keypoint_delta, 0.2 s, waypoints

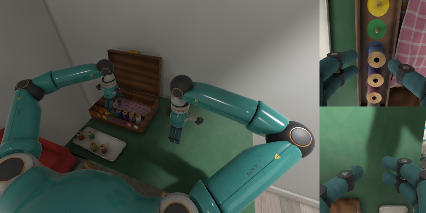R 58 517 391, 0 100 0, -38 0 -93, 24, tips 0 -21 146, 12 20 146, -12 20 147. L -245 572 619, 0 100 0, 39 0 92, 40, tips 0 29 146, 12 -28 147, -12 -27 146. Base. Camera 1479, -2 68 74, 100 3 0

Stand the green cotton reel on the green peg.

R500500500498500495501500504t500500500i500500500m500500500 L479498481500500500500500500t500500500i500500500m500500500 B500500500
